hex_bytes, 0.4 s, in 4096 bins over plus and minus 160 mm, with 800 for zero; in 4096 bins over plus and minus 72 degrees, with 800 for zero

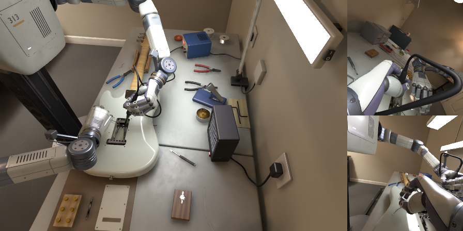R -299 598 461, -32 72 62, 37 -50 78, 8, tips 16 34 124, 24 57 126, 6 57 125, -10 43 55, -22 42 51. L -167 536 456, -89 23 -40, -40 2 91, 0, tips 16 -41 122, 22 -49 125, 7 -45 123, -13 -57 120, -28 -47 108. Base. Camera 716, 0 79 61, 100 0 0

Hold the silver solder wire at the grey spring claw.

800800800800800800FFF800800800800800800800800800800800800800800800800800800800800800FFF800800800800800800800800800800800800800800800800800800
